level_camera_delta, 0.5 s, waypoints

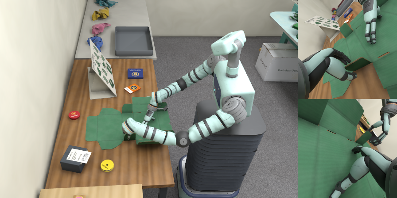R 50 1294 1249, -1 100 -1, -58 -2 -81, 81, tips 13 -31 89, 18 110 90, 3 111 90. L -77 1231 1109, 0 100 0, 38 0 -93, 36, tips 13 -14 105, 18 -61 105, 3 -65 105. Base. Camera 1292, 3 65 76, 100 -4 0

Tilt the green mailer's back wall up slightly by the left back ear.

R501507501502500498500t498502501i500501500m502485507 L499502501500500500484t500492500i500507500m500511500 B500500500
